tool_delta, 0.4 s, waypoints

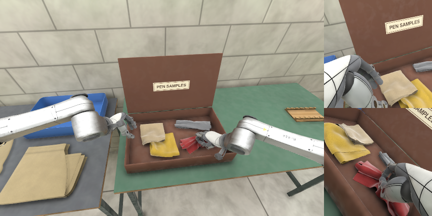R 222 649 379, 0 100 -1, -45 1 89, 0, tips 27 90 108, 25 100 115, 5 91 120, -15 84 115. L -132 516 393, 44 90 5, 12 0 -99, 35, tips 14 -25 134, 25 -76 135, 7 -76 135, -11 -44 72. Base. Camera 1510, 0 69 73, 100 0 0

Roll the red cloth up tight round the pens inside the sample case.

R500499502499500500500t500500499i500495499m500500500r500501500 L500500500t500500500i501500500r500500499 B500500500
